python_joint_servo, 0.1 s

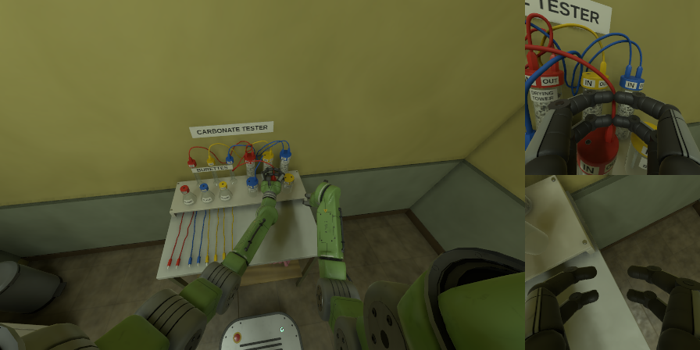R joints 14 -5 28 86 144 98 -108, 563 -344 105, 43 -21 -88, -44 -90 0, 38, tips 19 -27 131, 18 27 131, -18 27 131, -18 -28 131. L joints -35 27 -1 55 54 24 31, 718 -150 210, 96 -28 3, -29 -95 12, 0, tips 18 9 131, 18 -6 132, -18 -7 131, -18 8 131. Torso joints 742. Base. Camera 114 -13 829, 68 -9 -73, -13 -99 0
right.servo_j([0.243, -0.086, 0.493, 1.505, 2.518, 1.712, -1.889])
right.gripper.move(0.038)
right.move_thumb(0.019, -0.027, 0.131)
right.move_index(0.018, 0.027, 0.131)
right.move_middle(-0.018, 0.027, 0.131)
right.move_ring(-0.018, -0.028, 0.131)
left.servo_j([-0.607, 0.476, -0.012, 0.959, 0.948, 0.426, 0.542])
left.gripper.move(0.000)
left.move_thumb(0.018, 0.009, 0.131)
left.move_index(0.018, -0.006, 0.132)
left.move_middle(-0.018, -0.007, 0.131)
left.move_ring(-0.018, 0.008, 0.131)
torso.move(0.742)
base.move(0.000, 0.000, 0.000)

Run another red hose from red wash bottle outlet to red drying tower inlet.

right.servo_j([0.242, -0.086, 0.492, 1.505, 2.519, 1.710, -1.887])
right.move_ring(-0.018, -0.027, 0.131)
left.servo_j([-0.608, 0.458, -0.002, 0.976, 0.967, 0.422, 0.522])
left.move_thumb(0.018, -0.009, 0.118)
left.move_index(0.018, 0.020, 0.111)
left.move_middle(-0.018, 0.018, 0.111)
left.move_ring(-0.018, -0.017, 0.111)
base.move(0.000, 0.000, 0.001)
